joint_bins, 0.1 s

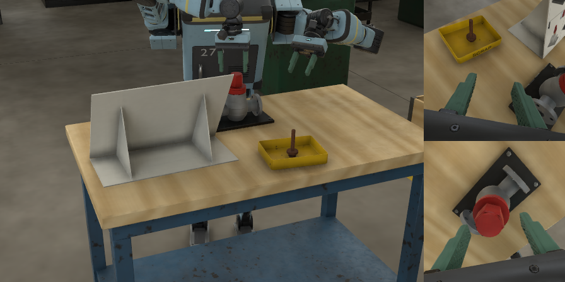R joints 155 11 -109 92 -58 77 87, 480 -2 198, 4 2 -100, -26 -96 -3, 70. L joints 99 63 -49 127 73 -68 -154, 531 215 202, 62 -43 -65, -57 -82 0, 50. Torso joints 354. Base. Camera 2358 -181 807, -90 5 -42, 6 100 -1

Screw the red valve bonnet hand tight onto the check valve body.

124 145 136 143 111 126 117 163 127 129 128 128 128 129 128 116 129 128 128 128
